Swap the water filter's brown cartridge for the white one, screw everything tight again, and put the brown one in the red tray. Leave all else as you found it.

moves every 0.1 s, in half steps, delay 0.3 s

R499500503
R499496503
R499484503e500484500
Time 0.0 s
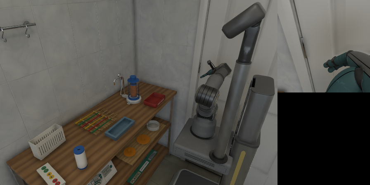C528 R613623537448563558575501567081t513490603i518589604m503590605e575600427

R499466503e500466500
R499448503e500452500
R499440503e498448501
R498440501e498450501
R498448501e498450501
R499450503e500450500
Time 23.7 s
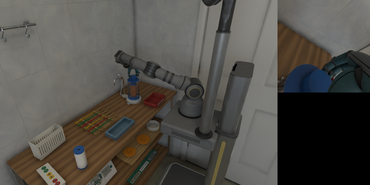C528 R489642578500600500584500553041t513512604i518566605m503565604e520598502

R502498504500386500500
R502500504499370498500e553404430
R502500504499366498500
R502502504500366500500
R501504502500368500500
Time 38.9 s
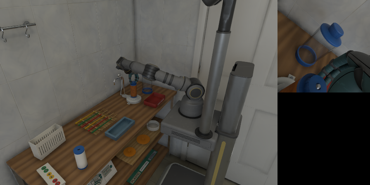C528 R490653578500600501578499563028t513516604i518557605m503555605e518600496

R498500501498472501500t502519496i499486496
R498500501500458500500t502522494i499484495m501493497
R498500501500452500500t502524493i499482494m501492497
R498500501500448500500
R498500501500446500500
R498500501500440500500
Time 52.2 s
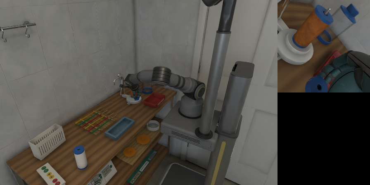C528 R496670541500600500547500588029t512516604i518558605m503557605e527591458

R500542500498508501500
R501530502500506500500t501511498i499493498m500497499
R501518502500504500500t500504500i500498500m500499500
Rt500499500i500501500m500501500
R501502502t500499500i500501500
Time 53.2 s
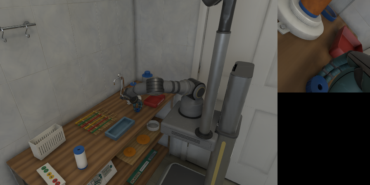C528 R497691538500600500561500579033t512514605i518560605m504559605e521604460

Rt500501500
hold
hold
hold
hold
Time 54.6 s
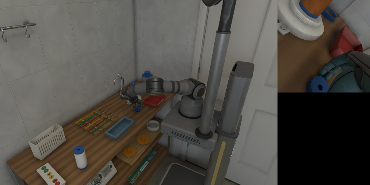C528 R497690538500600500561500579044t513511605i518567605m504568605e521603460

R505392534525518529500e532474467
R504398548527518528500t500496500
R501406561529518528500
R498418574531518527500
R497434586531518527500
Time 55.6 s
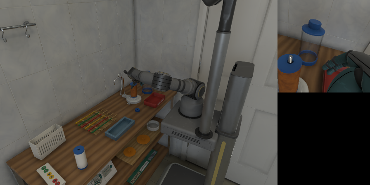C528 R496650559468586539578500563074t512496605i517583605m504582605e527595455

R485558535m500495500
R487554526t500503500i500496500
R488546520t500501500i500499500
R493530513t500507500i500496500m500497500
Rt500499500i501500500m500499500
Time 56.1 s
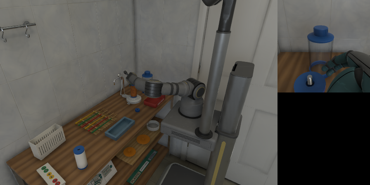C528 R492657575463574557584500555066t513499605i517578605m504578605e519608462

R499502503t500506500i500496500m500497500
Rt500500499i500498500m500497500
Rt500503500i500496500m500495500
Rt500503500i500496500m500495500
Rt500505500i500496500m500495500
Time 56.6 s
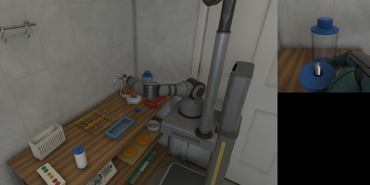C528 R490664578463573557584500555058t513504605i518575605m504575605e517612465

Ri500496500m500495500
Rt500504500i500495500m500495500
Rt500498500i500495500m499500500
Ri500495500
Rt500504500i500499500m500499500
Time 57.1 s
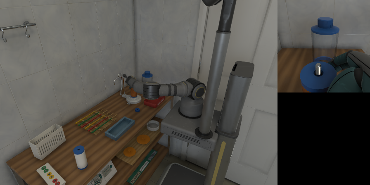C528 R490663578463573557583500555048t513508605i517569605m504568605e517612465

Rt501512499i500496499m500496499
Rt501519498i500492499m500494499
Rt501518498i500490499m500494499
Rt501518498i500488498m500493499
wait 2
R501470502
R501438502
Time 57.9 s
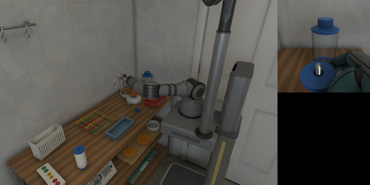C528 R490664578463573557583500555044t513509605i518566605m503567605e517612465

R501406502
R500394500
R501388502
R501388502
R503392501500502500500
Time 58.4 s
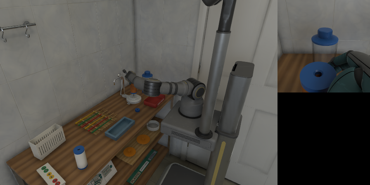C528 R490652578463573557583500555044t512509605i518565605m503566605e518607465

R510402497500506500500
R533426486501516502500
R561456473500528500500
R589494463500538500500
R601522456502544499500
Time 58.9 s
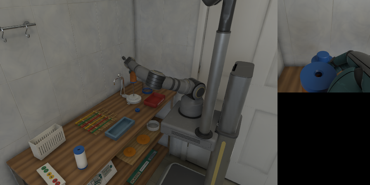C528 R492627577465573558585500552044t512509605i518565605m503566605e522596464

R603548455502546499500
R599566457500548500500
R591584462500548500500
R579596466499548498500
R562608473499548498500
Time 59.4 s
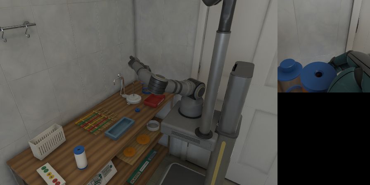C528 R511631569482573566597500526044t512509605i518565605m503566605e524600457

R546610479497546499500
R528598489498538501500
R513576495500528500500
R504546500500516500500
R503520501
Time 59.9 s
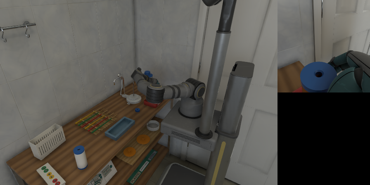C528 R527653562507573568599500490044t512509605i518565605m503566605e521612456

R503504501498502501500
hold
hold
R499518503498500501500
R499538503496500502500e497516506
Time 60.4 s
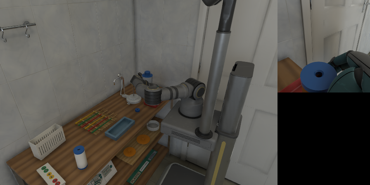C528 R528661561514573567598500480044t512509605i518565605m503566605e519617460

R499546503495500503500e497518506
R500540500
R500528500t503518497i499489498
R501522502t502514499i499492499m501495499
R501514502t501505500i500497500m500498500
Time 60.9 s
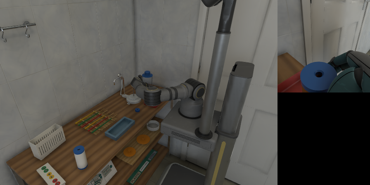C528 R528667562513575565598501480044t512509605i518565605m503566605e518619461

Rt499499500i501500500m500501500
Rt499499500i501501500
Rt499499500i500502500m500502500
Rt500498500i500503500m500503500
Rt500495500i500507500m500507500
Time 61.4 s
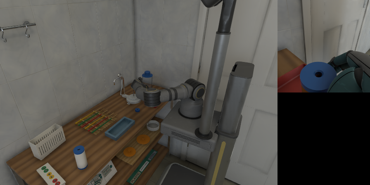C528 R528671562512575565598501480047t513507605i518566605m503567605e518621461

Rt500493500i500509500m500508500
Rt500496500
Rt501499500
hold
hold
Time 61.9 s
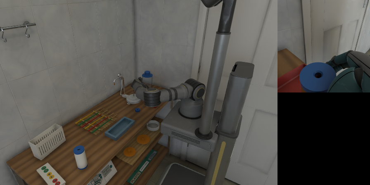C528 R528671561512575565598501480061t512501605i518575606m503575605e518621461

Rt500501500
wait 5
R498474488t500497500i500503500m501504500
R494444473t500494500i500506500m501506500
R490416457500490500500
R486404446500480500500m500503500
R479406432500468500500
R470414421500462500500
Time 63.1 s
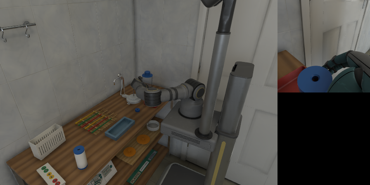C528 R527667559512575565598501480068t513499605i518580606m504580605e519619459

R461426412500458500500
R453438407502456499500
R450448404502456499500e573606421
R446456402501456497500e555704451
R439464401500454500500e552670467
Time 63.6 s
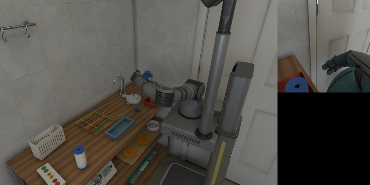C528 R520646541494575566600502507074t513496605i518583605m504582605e537607436

R433472400499452498500e562578473
R436478400497454499500
R438480399500456500500
R435482399500456500500e555500476
R434484401500456500500e540524489
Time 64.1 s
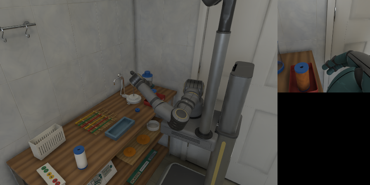C528 R509637521474574562593501538074t513496605i518583605m504582605e548632428

R433488402500456500500e523548504
R433492402500456500500e513558511
R432498401500454500500e507548512
R430500402498454501500e505534509
R429502404498454501500e503520505
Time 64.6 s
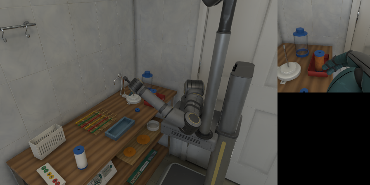C528 R494633497455574550574500567074t513496605i518583605m504582605e559636424

R429504404498454501500e500512504
R429506404500454500500e501504502
R427510405500456500500
R426514406499456503500
R424516407498454501500
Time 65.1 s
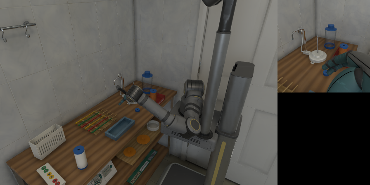C528 R478633474440574531547500588074t513496605i518583605m504582605e560643426

R425520409498454501500
R425522409498454501500e498472492
R424528412499456503500e500460488
R422532413499454503500e496452489
R422540415499454503500e486464496
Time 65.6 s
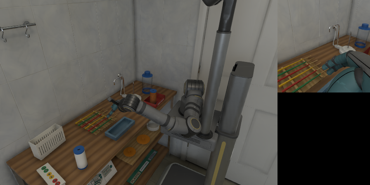C528 R461637451433574510514499599074t513496605i518583605m504582605e560641425

R422546417498454501500e473482506
R425556425498456501500
R429564437498458501500
R442562457498464501500
R457552476496472502500e482496508
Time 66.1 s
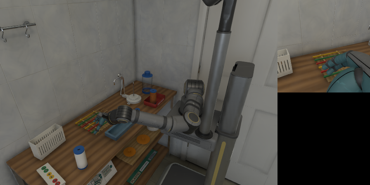C528 R445645430434574486479499598074t513496605i518583605m504582605e557633424

R476532490e490494503
R490514499498492501500
hold
hold
hold
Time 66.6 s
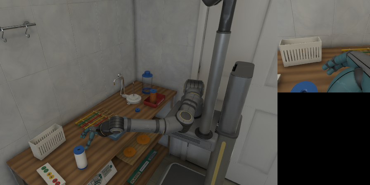C528 R433657419439573470456500590074t513496605i518583605m504582605e552633426

hold
hold
R499498503
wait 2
R489522501t500504500i500495500m500495500
R481544499498502501500
R475558496t500504500
R474558494t500501500i499500500m500500499
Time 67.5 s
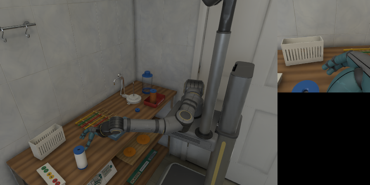C528 R433657419439573469454500589074t513496605i518583605m504582605e552633426

R476554493500500500500t500506501i500496501m500498500e469508522
R479546491t500501500i500499500m500499500
R487530493t500506500i500495500m500497500
Rt500511500i500493500m500496500
Rt500498499i500502499m500501500
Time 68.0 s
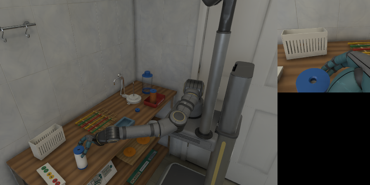C528 R427671417439573469455500589061t513503605i518576606m504577605e544636431

Rt500496499i500500499m500498500
R499498503i500497499m500495500
Rm500495500
Ri500494500m500495500
Ri500494500m500495500
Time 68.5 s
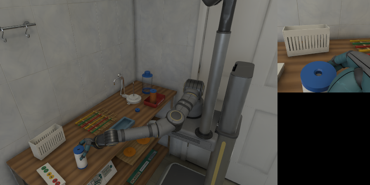C528 R426673416439573469455500589057t513503604i518573605m504574605e543637432

Rm500495500
Ri500495500m500495500
Ri500495500m500495500
Rm500495500
Ri500496500m500495500
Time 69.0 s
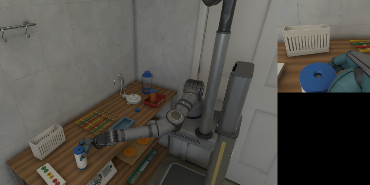C528 R426672416439573469455500589051t513502604i518565605m504567605e543637432

Rt500503500i500501500m499500500
Rt500511501i500498500m500499500
Rt500517500i500494499m500497499
Rt501520499i500490498m500494498
Rt500517499
Rt500518499i499488498m500492498
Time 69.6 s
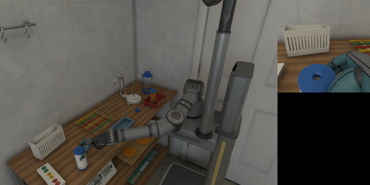C528 R426672416439573469455500589047t513503604i518562605m503563606e543637432

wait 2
R502468504500504500500
R504434507500508500500
R509400520500514500500
R517388539500520500500
R524388560500522500500e520462482
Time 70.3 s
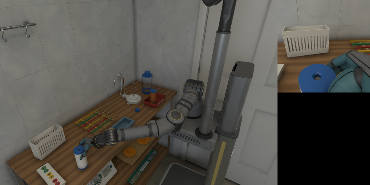C528 R426670416438573470456500590045t512505605i517561605m503563605e543636432

R532396574500524500500
R537408587500524500500
R540418594500524500500
R543430604500524500500
R544436608500524500500
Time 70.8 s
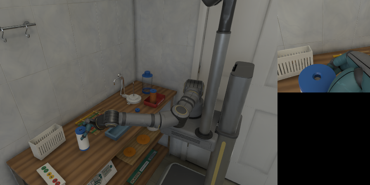C528 R430647427435573480470500595045t512505605i517561605m503563605e546627428

R546444612500524500500e516488491
R545450615500524500500e509494495
R546456616500524500500
R547460618500524500500
R547466618500524500500t502519498i500490497m501493498
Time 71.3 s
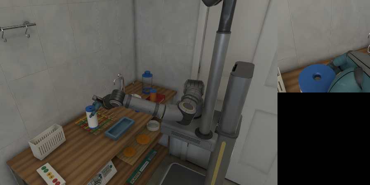C528 R440632451432573492488500599045t512505605i517561605m503563605e552621425

R547468618500524500500
R548472620502526499500e489490506
R548474620502526499500e484492509
R549478622502524499500e477492513
R549478622500524500500e472486515
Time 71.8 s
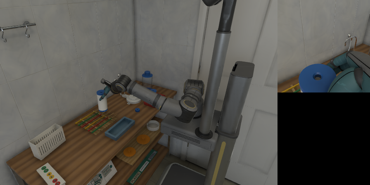C528 R450624477431573504506501600045t512505604i518561605m504563605e553618425

R549482622500524500500e470486516
R549486622500524500500e464484522
R549488622500524500500e462484526
R549490622500524500500e459482529
R549492622500524500500e455486534
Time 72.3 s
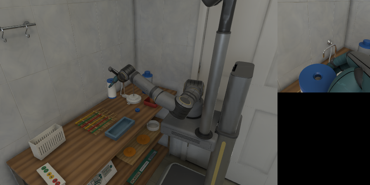C528 R461619505434573517525500597045t512505604i518561605m504563605e548615428

R549494622500524500500
R549498622501524502500
R549500622501524502500
R549504622500524500500
R549506622500524500500
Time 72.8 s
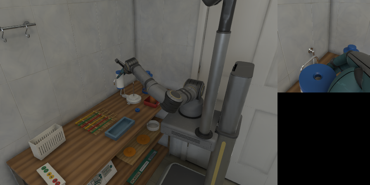C528 R472617532438573529542500591045t512505604i518561605m504563605e538611435

R549510622500524500500e449494569
R548516620502522499500
R545526615502522499500
R542534605500522500500
R532542576501518502500t503518499
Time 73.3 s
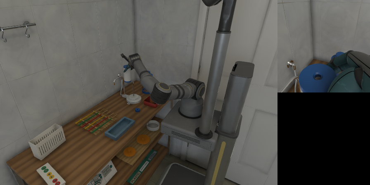C528 R483619562445573541559500580045t512505604i518561605m504563605e525607451

R521542546501512502500
R509530520
hold
hold
hold
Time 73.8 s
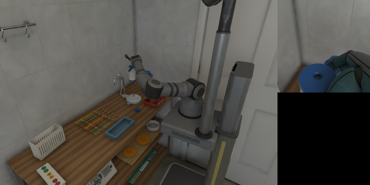C528 R490627578450573547568500573045t514505604i518561605m504562605e519608461

Rt500518498
hold
R502500499
hold
R502500499
hold
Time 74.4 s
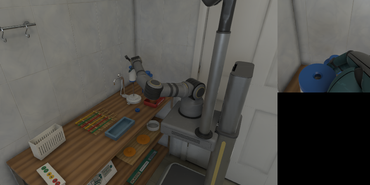C528 R490628578450572547569500573045t514505604i518561605m504562605e519609462

hold
R501502506505500504500
R501508513510500510500
R500514521519500517500e497528495
R499518523522500520500e497532495
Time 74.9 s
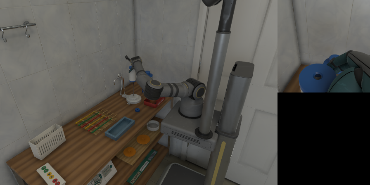C528 R490628578450572548569500573045t513505604i518561605m504562605e519609461

R501516522519500517500e498522496
R501512518514500513500
R501510511
Rt497519499m500495499
hold
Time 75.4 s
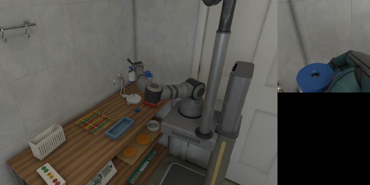C528 R489631582442559556569499573044t515504604i518561605m504562605e519614460

R501504502500502500500
hold
R501504502500500500500t495518498
hold
hold
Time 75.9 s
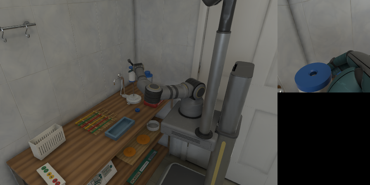C528 R489631583440556558569499572044t516505604i518561605m504562605e519614460

hold
hold
R504502498t494518498i500490498
R505502493500500496500
R506500490
R506500490502500495500
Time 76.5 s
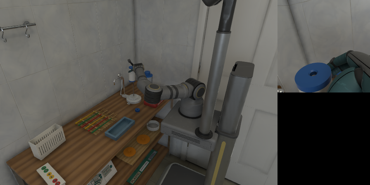C528 R489631583440555558569499572044t515505604i518561605m504562605e519614460

R506500490
R506502490500500496500
R506502490500500496500
R506502490500500496500
R503506494
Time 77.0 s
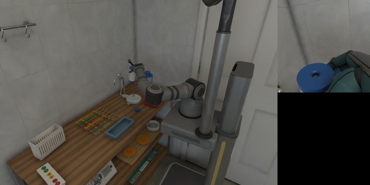C528 R490630580441556558569497572044t513505604i518561605m504562605e520615457

R503512496
R501516502
R499500503500500500500
R499498503499500498500
hold
